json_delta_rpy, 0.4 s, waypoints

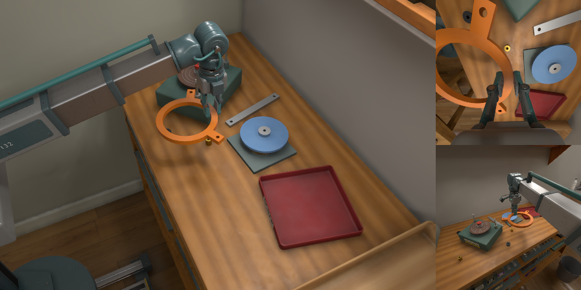R 746 -47 171, -1 0 -100, 100 -4 -1, 20. Base. Camera 419 -774 916, 28 60 -75, 90 -44 -1

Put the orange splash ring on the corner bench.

{"arm": {"position": {"x": -26.0, "y": -43.2, "z": -108.6}, "rotation": {"roll": 0.1, "pitch": 0.8, "yaw": 25.4}, "grip": 0.00}, "base": {"forward": -0.1, "left": 0.0, "turn_left": 0.0}}
